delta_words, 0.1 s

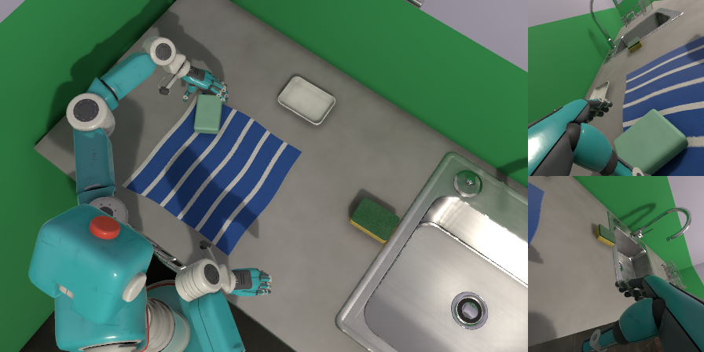R -24 1037 157, 0 100 0, 99 0 15, 63, tips 10 -8 81, 14 69 82, 3 70 83, -8 70 80, -19 69 68. L -126 1106 585, 9 96 -28, -99 11 4, 63, tips 10 16 77, 14 -78 78, 3 -78 78, -8 -79 76, -18 -76 62. Camera 2091, 1 94 34, 100 -1 0

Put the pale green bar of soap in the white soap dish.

R right 0 L down 2 tipaway 0t500498501i500502501m500502502r500502501l500502502
